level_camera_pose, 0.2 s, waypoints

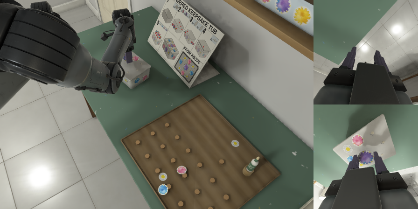R -150 796 869, 0 100 0, 38 0 -92, 47. L -471 768 882, 0 100 1, -43 1 -90, 56. Base. Camera 923, -1 81 59, 100 1 0
R462699467500600500538500408047 L382692471500600501457501410056 B500500500

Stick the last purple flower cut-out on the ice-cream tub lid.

R463706467500600501538501408044
